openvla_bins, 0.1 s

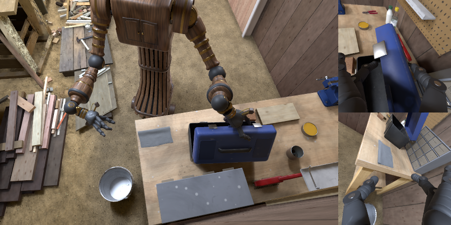R -333 73 1285, 88 42 21, 6 33 -94, 76, tips 0 -47 145, 23 103 129, 0 46 147, -23 103 129. L 390 88 1105, 71 56 44, -25 77 -58, 74, tips 0 46 145, 23 -102 129, 0 -46 147, -23 -102 129. Camera 1323, 4 -44 -90

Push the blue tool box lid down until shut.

129 129 127 128 128 128 154 128 128 128 128 128 128 128 128 128 128 128 128 129 116 142 134 138 131 151 128 130 128 128 128 128 128 128 128 128 128 128
